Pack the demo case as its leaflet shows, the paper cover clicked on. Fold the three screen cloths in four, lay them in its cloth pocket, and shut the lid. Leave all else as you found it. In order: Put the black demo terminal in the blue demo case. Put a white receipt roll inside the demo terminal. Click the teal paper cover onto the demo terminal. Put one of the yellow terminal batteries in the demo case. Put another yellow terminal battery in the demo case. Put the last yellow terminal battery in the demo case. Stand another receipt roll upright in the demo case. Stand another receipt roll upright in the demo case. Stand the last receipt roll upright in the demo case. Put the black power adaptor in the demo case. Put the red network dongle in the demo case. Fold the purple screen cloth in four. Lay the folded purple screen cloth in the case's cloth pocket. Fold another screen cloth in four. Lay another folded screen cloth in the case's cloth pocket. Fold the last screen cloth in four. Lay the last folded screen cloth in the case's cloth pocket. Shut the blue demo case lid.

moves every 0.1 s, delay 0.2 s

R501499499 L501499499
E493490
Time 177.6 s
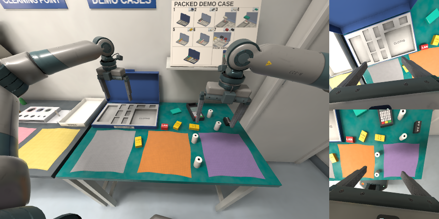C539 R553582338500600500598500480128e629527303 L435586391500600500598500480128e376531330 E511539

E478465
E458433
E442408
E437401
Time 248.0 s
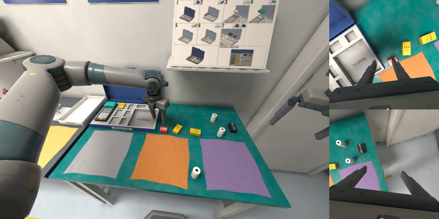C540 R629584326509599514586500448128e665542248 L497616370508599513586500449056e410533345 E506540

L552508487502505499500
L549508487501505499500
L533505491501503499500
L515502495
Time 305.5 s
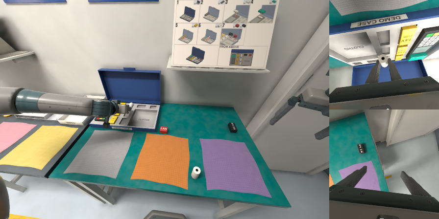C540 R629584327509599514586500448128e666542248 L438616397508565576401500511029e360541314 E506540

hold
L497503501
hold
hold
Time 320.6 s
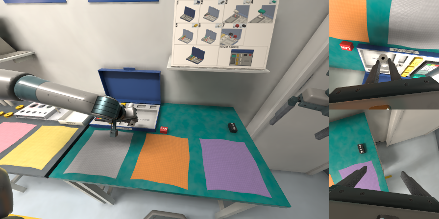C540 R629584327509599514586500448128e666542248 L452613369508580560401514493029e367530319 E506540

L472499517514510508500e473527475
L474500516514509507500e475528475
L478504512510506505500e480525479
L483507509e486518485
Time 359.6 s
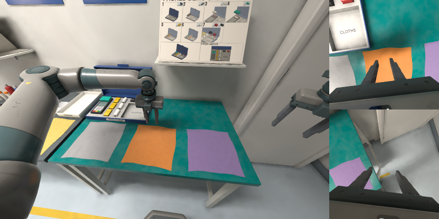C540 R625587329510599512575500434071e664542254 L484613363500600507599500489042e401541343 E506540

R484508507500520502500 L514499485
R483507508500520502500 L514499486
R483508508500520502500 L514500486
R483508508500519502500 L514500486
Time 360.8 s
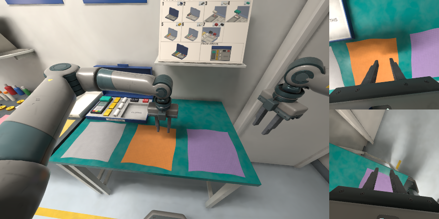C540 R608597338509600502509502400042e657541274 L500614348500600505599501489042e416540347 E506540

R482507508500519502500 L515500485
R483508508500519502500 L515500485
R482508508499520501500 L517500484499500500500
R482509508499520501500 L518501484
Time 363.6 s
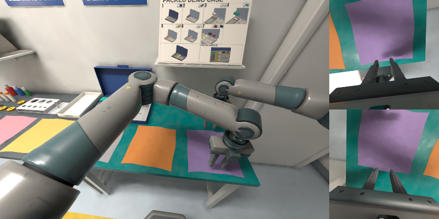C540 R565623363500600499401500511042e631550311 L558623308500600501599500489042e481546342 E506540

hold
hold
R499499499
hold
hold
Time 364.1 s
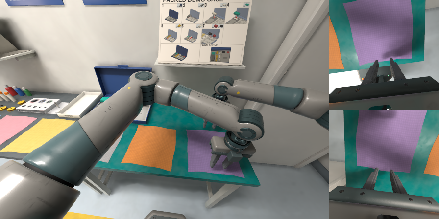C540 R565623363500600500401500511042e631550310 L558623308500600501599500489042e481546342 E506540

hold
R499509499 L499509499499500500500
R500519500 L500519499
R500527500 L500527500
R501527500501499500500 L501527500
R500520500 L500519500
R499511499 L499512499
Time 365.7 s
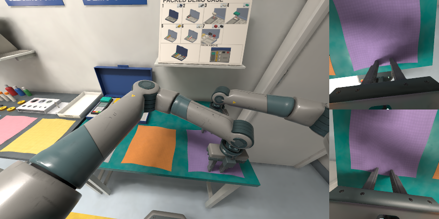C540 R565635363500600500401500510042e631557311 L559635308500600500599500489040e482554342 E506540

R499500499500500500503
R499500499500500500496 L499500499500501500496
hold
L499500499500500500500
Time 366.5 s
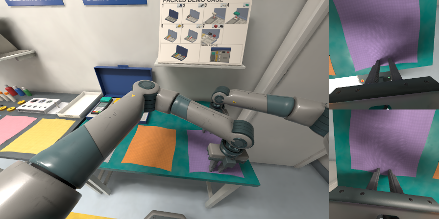C540 R565635363500600500401500510024e631557311 L559635308500600500599500489024e482554342 E506540

hold
R499500499500500500494 L499500499500500500494
hold
R499501499500500500494 L499500500500500500493
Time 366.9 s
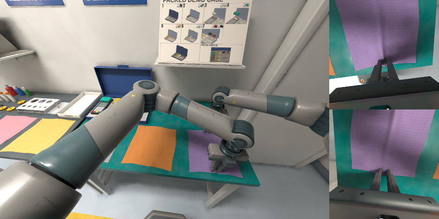C540 R565635363500600500401500510013e631556310 L559635308500600500599500489013e482554342 E506540

R499501499500500500493 L499500500500500500493
L499500499500500500495
R499500500500500500495
hold
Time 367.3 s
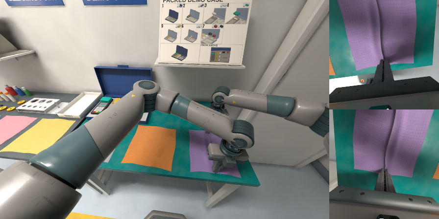C540 R565635363500600500401500510003e631557311 L559635308500600500599500489002e482554342 E506540

hold
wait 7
R499496499 L499496499
R499492499 L499492499
R499489499 L499489500
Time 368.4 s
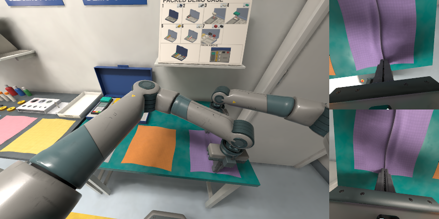C540 R565635363500600500401500511002e631556311 L559635308500600500599500489002e482554342 E506540

R499487499 L499487499
R499487499 L499487499
R499486499 L500487499
R502483499 L502484499
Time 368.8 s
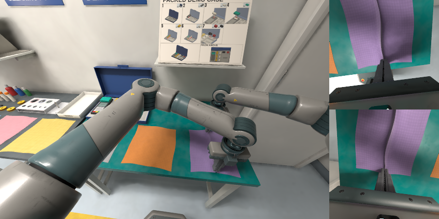C540 R565631363500600500401500510002e631555310 L559630308500600500599500489002e482552342 E506540

R505479499 L505479499
R507476499 L507476498
R508475498 L508475498
R508475498 L508476498
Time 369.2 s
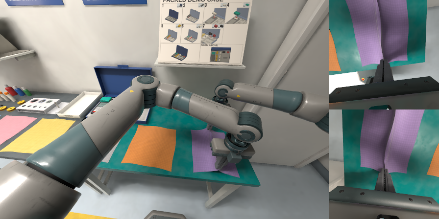C540 R567624363500600500401500511002e633551309 L560624308500600499599500489002e483548342 E506540

R508476498 L507476499
R508477498 L508477498
R508478498 L509478498
R509480498 L509481498
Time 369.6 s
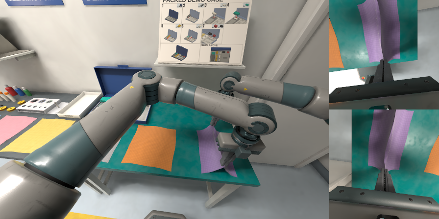C540 R570616363500600500401500511002e635547307 L563615308500600500599500489002e485543340 E506540

R510482498 L510482498
R510485498 L510484498
R511486498 L511486498
R512486498 L511487498
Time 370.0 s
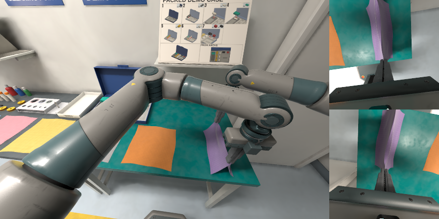C540 R574609362500600500401500510002e637544305 L567609307500600499599500489002e489540339 E506540

R512486498 L512487498
R511487498 L512487498
R511488498 L511488497
R507491498 L507492498
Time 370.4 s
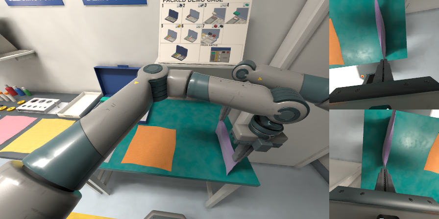C540 R579605362500600500401500510002e639542302 L572604307500600499599500489002e493537336 E506540

hold
hold
hold
hold
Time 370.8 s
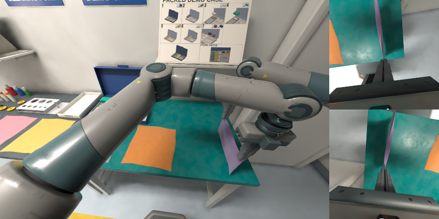C540 R581603362500600500401500511002e640542301 L574603306500600500599500489002e494536335 E506540

hold
hold
hold
hold
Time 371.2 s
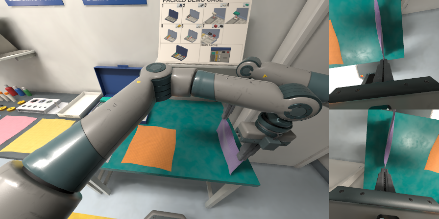C540 R581603362500600500401500510002e640542301 L574603306500600500599500489002e494536335 E506540

R498499499
hold
hold
hold
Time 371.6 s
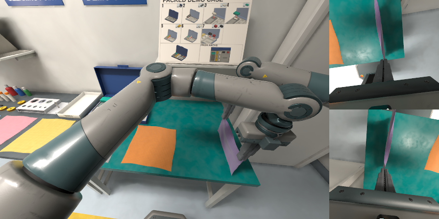C540 R580603362500600500401500510002e640542301 L574603306500600500599500489002e494536335 E506540

hold
hold
hold
hold
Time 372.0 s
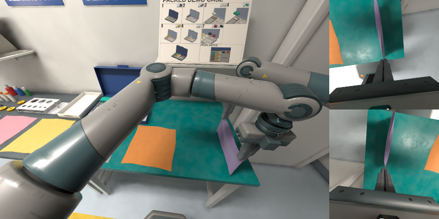C540 R580603362500600500401500510002e640542301 L574603306500600500599500489002e494536335 E506540

hold
hold
hold
hold
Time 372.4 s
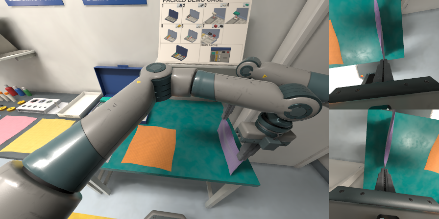C540 R580603362500600500401500510002e640542301 L574603306500600500599500489002e494536335 E506540

hold
R494503500 L494502499
R490506500 L489506500
R486509501 L485509501
R485510501 L485510501
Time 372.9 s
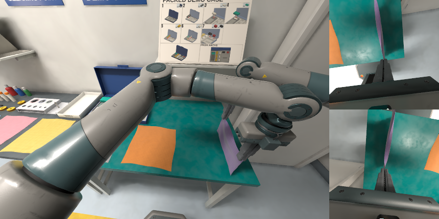C540 R579603362500600500401500511002e639542302 L573603307500600500599500489002e493537336 E506540

R484512501 L485511500
R484513500 L484513500
R484513500 L483514501
R483513501 L483514501
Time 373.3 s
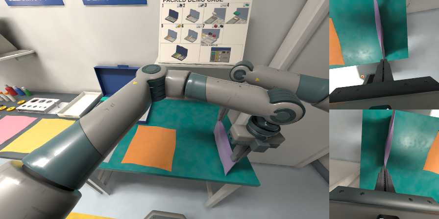C540 R574608362500600500401500510002e636544305 L568607307500600500599500489002e489540339 E506540

R483513501 L483513501
R483514501 L483513501
R484513501 L483514501
R483513501 L483514501
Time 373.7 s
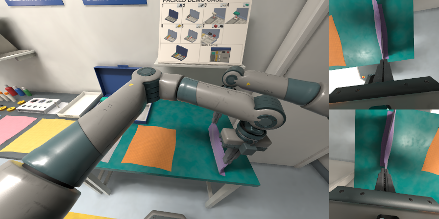C540 R569613363500600500401500510002e633547309 L562613308500600500599500489002e484543341 E506540

R483513501 L483514500
R483514500 L483513500
R484514501 L483513501
R484513501 L483513501
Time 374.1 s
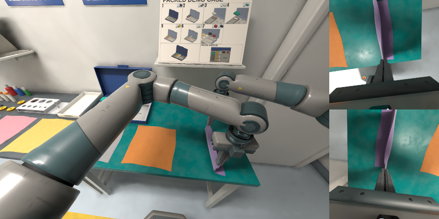C540 R563618364500600500401500510002e629550312 L556618308500600500599500489002e479546344 E506540

R483513501 L483514501
R483513501 L484514501
R483513501 L483514501
R483513500 L483513501
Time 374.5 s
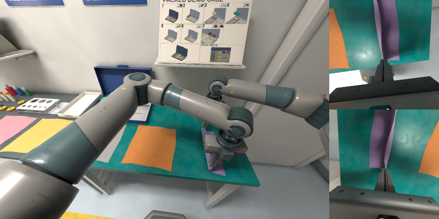C540 R557624364500600500401500511002e625553315 L551624309500600500599500489002e474549345 E506540

R483514500 L484513500
R484513501 L484513500
R486511501 L486511500
R487509500 L487509501
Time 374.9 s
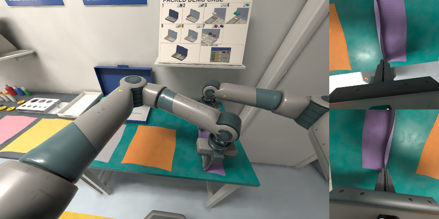C540 R551629365500600500401500511002e621556318 L545629309500600500599500489002e469553347 E506540

R488508500 L488508500
R489507500 L489507500
L492504500
hold
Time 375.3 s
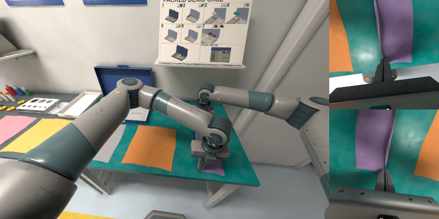C540 R547633365500600500401500510002e618558320 L541633310500600500599500489002e465555348 E506540

hold
hold
R497499500500500500514 L497499499500500500514
R495499500500500500522 L496499500500500500522
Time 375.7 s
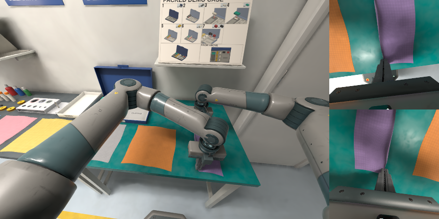C540 R546634365500600500401500511002e618558320 L539633310500600500599500489002e464555348 E506540

R494499500 L494499500
R494498500 L495499500
R495497499 L495498500
R495496499500500500506 L496497500500500500506
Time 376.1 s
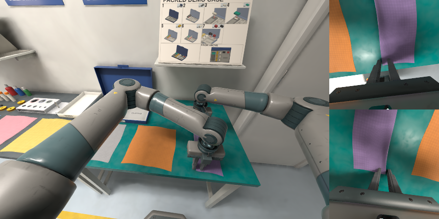C540 R545634366500600500401500511024e617559321 L538633310500600499599500489024e463555348 E506540

R496491499 L496491499
R497485500 L497485499
R498480500 L498481499
R498480499 L498480499
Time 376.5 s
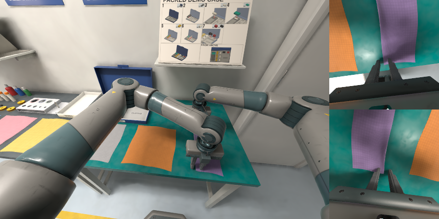C540 R543631366500600500401500510030e616557322 L537631310500600499599500489030e462553348 E506540

R498480499 L498479499
R498481499 L498481499
R499486499 L498487499
L499493500
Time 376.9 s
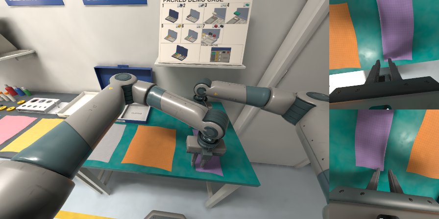C540 R543624366500600500401500511030e616553322 L536624310500600499599500489030e462549349 E506540

hold
hold
hold
hold
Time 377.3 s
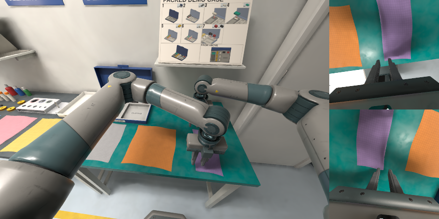C540 R543622366500600500401500511030e616553322 L536622310500600499599500489030e461548349 E506540

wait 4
R507499495500507500514 L496500503501507499514
R515499490500515500500 L494500506501515499500
R521500487499520500500 L492500509501520499500
R521500486499521500500 L493500509501520500500
R522500487499521500500 L493500510502520500500
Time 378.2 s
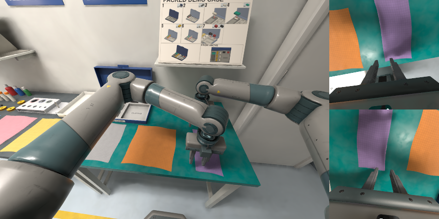C540 R547622364500600500402500522044e620553319 L535622312500600500598500478044e459548349 E506540

R522500487499521500500 L493500510502520499500
R521500486499520500500 L494500510502521499500
R518500485498520500500 L495500510501521499500
R517500484499520500500 L497501511501521499500
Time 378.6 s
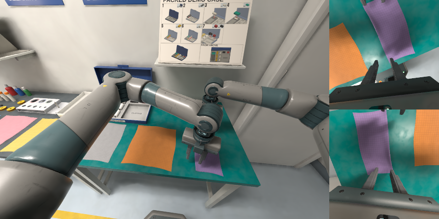C540 R555623359499600499412500547044e628554313 L533623316501600502589500454044e455548350 E506540

R515500484499521501500 L498501512501520499500
R513500483499521501500 L500500513501520499500
R512500482499520501500 L501500514501520499500
R511499482499520500500 L503500514501520499500
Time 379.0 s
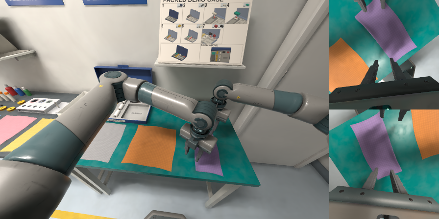C540 R561623354498600498427500568044e634554307 L532623320503600502573499432044e452549350 E506540

R510499482499520501500 L504500514501520499500
R509500482499521501500 L505500513501520499500
R507500483499521501500 L506500513501521499500
R506500483499520501500 L508500512501521499500
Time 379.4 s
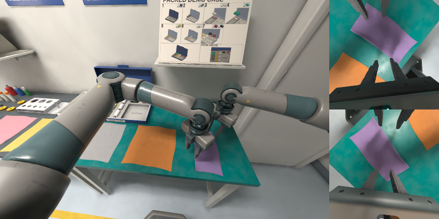C540 R565623347496600498447499585044e640555302 L534624326504600502554499416044e450549350 E506540

R504500484499520501500 L509500512501520498500
R503500485499520501500 L510500511501520498500
R502500485499520501500 L511500511501520498500
R501500486500520501500e507498491 L513500510500521499500
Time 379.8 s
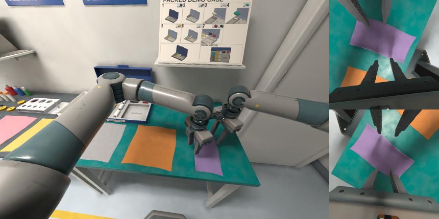C540 R568624342494600499470500596044e644556297 L537624330506600501530499405044e451550350 E506540

R500500486500520501500 L513500510500520499500
R500500486500521501500 L513500510501520499500
R500499487499520501500 L512499509501519498500
R500499491499513501500 L509499506501513499500
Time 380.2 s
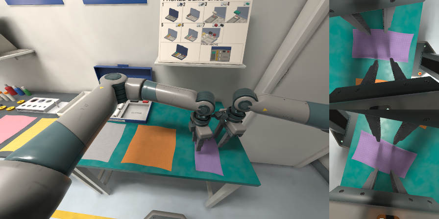C540 R568623337492600500496500600044e647554293 L542623334508600499504499400044e453550350 E506540

hold
R499499498 L500499500500502500500
hold
hold
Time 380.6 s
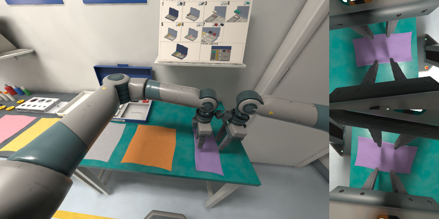C540 R569623334491600501511500599044e648554292 L545623337508600499489500401044e455551350 E506540

hold
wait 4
R498507498500502499500 L499508500501502500500
R497516498500504498500 L500516501501503501500
R496522497500506497500 L500522501501505502500
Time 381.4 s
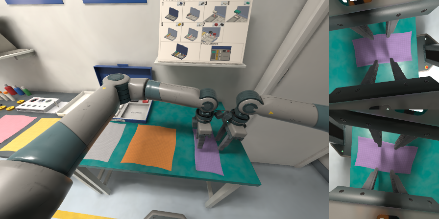C540 R569623334491600500511501599044e648555292 L545623337508600498489499401044e455551350 E506540

R496521497500505497500 L500521501501505503500e507508499
R497516497501504498500e495508505 L500516500
R498510498 L500510499
R498505499 L499505499
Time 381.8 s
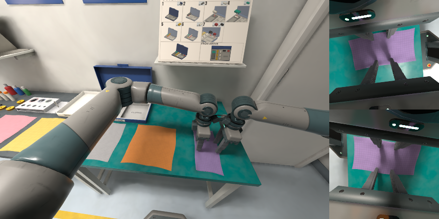C540 R568629333495600501517500599044e646558294 L545630337506600499483500401044e458553349 E506540

R499505499 L498505499
hold
L499501500
hold
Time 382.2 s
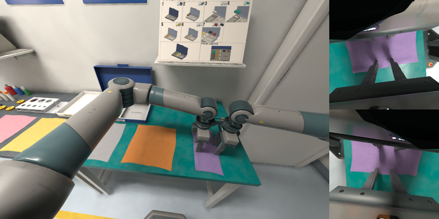C540 R567633333495600501518500598044e646559294 L545633337505600499483500402044e458555349 E506540

hold
R499501499500500500492 L499501500500500500492
hold
R499501500500500500490 L499501500500500500490
hold
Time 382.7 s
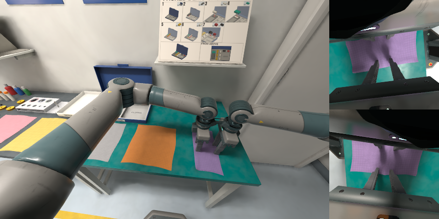C540 R567633333495600501518500598036e646559294 L545633338505600499483500402036e458555350 E506540

R500501500500500500509 L499501499500500499509
hold
hold
L499501499500500500500
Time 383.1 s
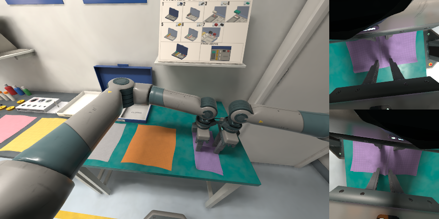C540 R567633333495600501518500598038e646559294 L545633338506600499483500402038e458555350 E506540

R499501499501500500493 L499501499500500500493
hold
hold
hold
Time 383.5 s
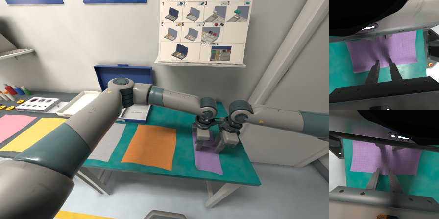C540 R567633333495600501518500598031e646559294 L545633337506600499483500402031e458555350 E506540

R499501499500500500495 L499501500500500500495
hold
R500501500500500500494 L499501500500500500493
hold
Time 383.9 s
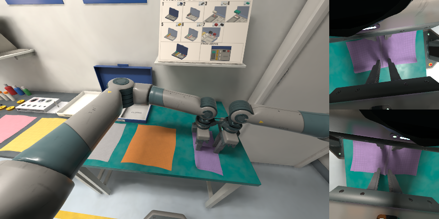C540 R567633333495600501518500598026e646559294 L545633338506600499483500402027e458555350 E506540

R500501500500500500494 L499501500500500500495
hold
R499501499500499499492 L499501499500500500492
R499501499501499499492 L499501499500500500492
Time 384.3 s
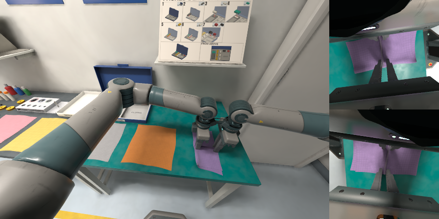C540 R567633333495600501518500598015e646559294 L545633338505600499482500402016e458555350 E506540

R499501499501500500495 L499501499500500500495
hold
R500501499500500500500
hold
